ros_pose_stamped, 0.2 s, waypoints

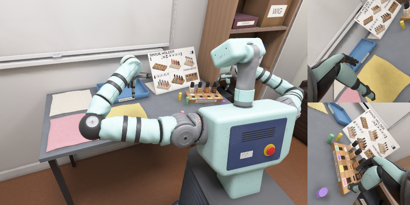R 553 -250 132, 1 1 -100, 89 46 1, 40, tips 13 13 105, 18 65 105, 3 66 105. L 450 364 231, 0 0 -100, -100 0 0, 81, tips 13 10 103, 18 -89 104, 3 -89 105. Base. Camera -341 476 707, 79 -23 -56, -25 -97 4
right_pose: {position: {x: 0.5531, y: -0.2499, z: 0.1318}, orientation: {x: 0.521, y: 0.854, z: 0.004, w: 0.001}}
right_gripper: {position: 0.0405}
right_thumb: {thumb_x: 0.0129, thumb_y: 0.0128, thumb_z: 0.1048}
right_index: {index_x: 0.0180, index_y: 0.0655, index_z: 0.1052}
right_middle: {middle_x: 0.0030, middle_y: 0.0662, middle_z: 0.1051}
left_pose: {position: {x: 0.4504, y: 0.3638, z: 0.2310}, orientation: {x: 0.707, y: -0.707, z: 0.000, w: 0.001}}
left_gripper: {position: 0.0806}
left_thumb: {thumb_x: 0.0127, thumb_y: 0.0103, thumb_z: 0.1033}
left_index: {index_x: 0.0178, index_y: -0.0890, index_z: 0.1043}
left_middle: {middle_x: 0.0034, middle_y: -0.0895, middle_z: 0.1053}
base: {forward: 0.0000, left: 0.0000, turn_left: 0.000}

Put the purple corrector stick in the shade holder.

right_pose: {position: {x: 0.5309, y: -0.2474, z: 0.1263}, orientation: {x: 0.456, y: 0.890, z: 0.004, w: 0.001}}
right_gripper: {position: 0.0402}
right_thumb: {thumb_x: 0.0131, thumb_y: 0.0129, thumb_z: 0.1048}
right_index: {index_x: 0.0179, index_y: 0.0649, index_z: 0.1052}
right_middle: {middle_x: 0.0030, middle_y: 0.0663, middle_z: 0.1051}
left_pose: {position: {x: 0.4503, y: 0.3638, z: 0.2311}, orientation: {x: 0.707, y: -0.707, z: 0.000, w: 0.001}}
base: {forward: 0.0001, left: 0.0002, turn_left: 0.000}
